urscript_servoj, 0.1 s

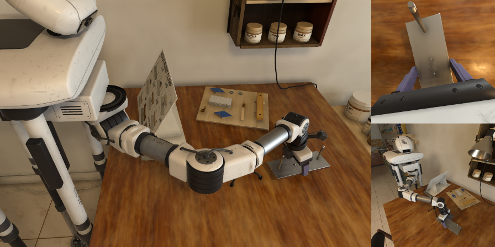R joints 45 96 -95 83 -92 68 27, 898 -20 865, 33 8 -94, 22 -98 0, 80. Torso joints 585. Base. Camera 444 -659 1616, 4 76 -65, 100 -5 0
servoj([0.7889, 1.6700, -1.6535, 1.4549, -1.6138, 1.1886, 0.4725])
rq_move(70)
set_torso([0.585])
set_base([0.000, 0.000, 0.0000])

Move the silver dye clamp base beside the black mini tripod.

servoj([0.7708, 1.6794, -1.6385, 1.5636, -1.6059, 1.1896, 0.4496])
rq_move(93)
